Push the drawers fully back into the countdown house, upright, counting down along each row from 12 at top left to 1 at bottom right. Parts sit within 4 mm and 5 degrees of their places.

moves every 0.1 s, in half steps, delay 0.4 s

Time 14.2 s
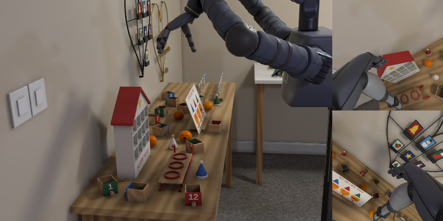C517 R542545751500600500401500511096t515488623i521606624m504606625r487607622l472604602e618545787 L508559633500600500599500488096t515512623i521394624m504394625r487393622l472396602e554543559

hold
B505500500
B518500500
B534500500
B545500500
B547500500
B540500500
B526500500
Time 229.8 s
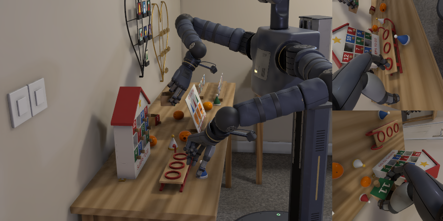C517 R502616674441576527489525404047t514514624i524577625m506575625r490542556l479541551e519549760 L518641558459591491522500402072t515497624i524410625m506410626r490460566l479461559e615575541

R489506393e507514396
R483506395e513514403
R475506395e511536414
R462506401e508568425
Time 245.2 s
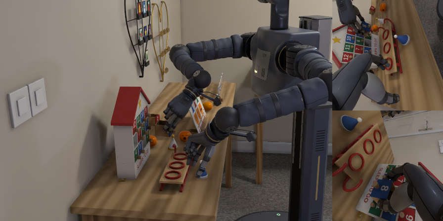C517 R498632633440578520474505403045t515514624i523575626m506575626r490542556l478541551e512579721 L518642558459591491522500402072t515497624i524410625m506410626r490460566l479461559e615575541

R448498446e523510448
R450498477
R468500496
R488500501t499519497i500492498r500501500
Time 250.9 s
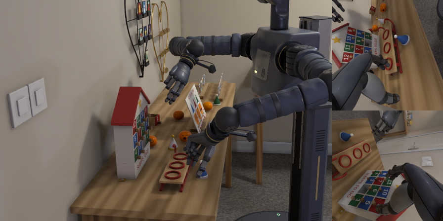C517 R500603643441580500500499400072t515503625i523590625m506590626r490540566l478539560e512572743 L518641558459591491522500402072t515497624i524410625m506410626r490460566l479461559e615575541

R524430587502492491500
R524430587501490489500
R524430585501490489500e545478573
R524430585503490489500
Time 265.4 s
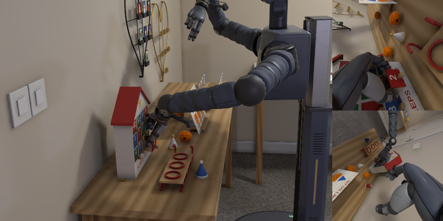C517 R527560728457590503492500400072t515503625i523590625m506590626r490540566l478539560e570559811 L481644630448585511482501402056t515490625i524420626m507420626r490458556l478458551e560580557

L491510459502500516500r500500502l500500504
L472506473503500512500t500499500r500500502l500500502
L458502491502500506500r500500502l500500501e479504508
L451500503501500502500r500500502e464502514
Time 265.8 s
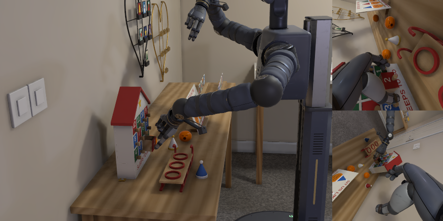C517 R527560728457590503492500400072t515503625i523590625m506590626r490540566l478539560e570559811 L489645624438578512482501402073t515497625i524410626m507410625r490460562l479461557e571580552

L450496508r500500502
L465498508
L480500503
L490500501
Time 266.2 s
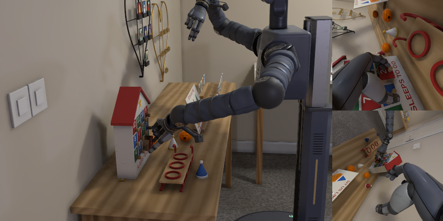C517 R527560728457590503492500400072t515503625i523590625m506590626r490540566l478539560e570559811 L484646620433573513482501402072t515497625i524410626m507410625r490460564l478461559e572581551

hold
Li499501500m498500501
hold
L499500498
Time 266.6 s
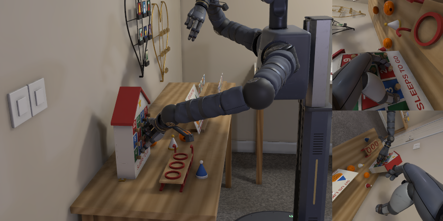C517 R527560728457590503492500400072t515503625i523590625m506590626r490540566l478539560e570559811 L476645621433573514481501402072t515497625i524409626m507410625r490460566l478461559e566582554

L519498495
L543496490i500501499m498500500
L557492490m500500499
L559482490
L561462489i500499501m501500500
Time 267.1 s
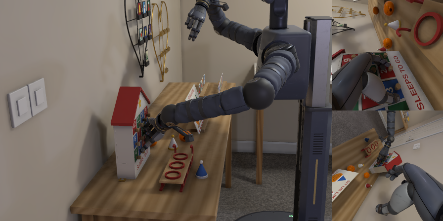C517 R527560728457590503492500400072t515503625i523590625m506590626r490540566l478539560e570559811 L476645621433573514481501402072t515497625i524409626m507410625r490460566l478461559e566582554

L567448488
L577458485
L583478483
L571488487
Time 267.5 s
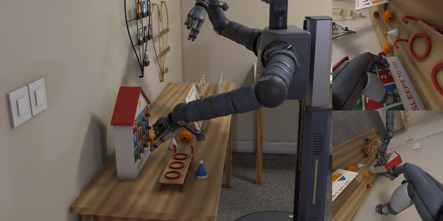C517 R527560728457590503492500400072t515503625i523590625m506590626r490540566l478539560e570559811 L487643619433573513482501402072t515497625i523410625m506410625r490460566l478461559e575580550

L550492492
L524496497
hold
L500500500
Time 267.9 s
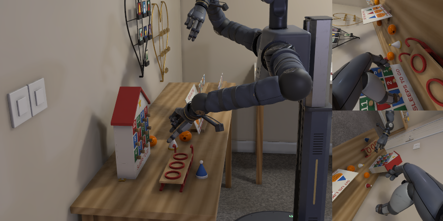C517 R527560728458590503492500400072t515503625i523590625m506590626r490540566l478539560e570559811 L503635616433573513482501402072t515497625i524409626m506410625r490460566l478461559e592574546

hold
hold
hold
L500500500
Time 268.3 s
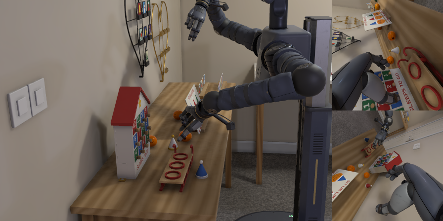C517 R527560728457590503492500400072t515503625i523590625m506590626r490540566l478539560e570559811 L510634615433573513482501402072t515497625i524409626m506410625r490460566l478461559e599571545

hold
hold
hold
hold
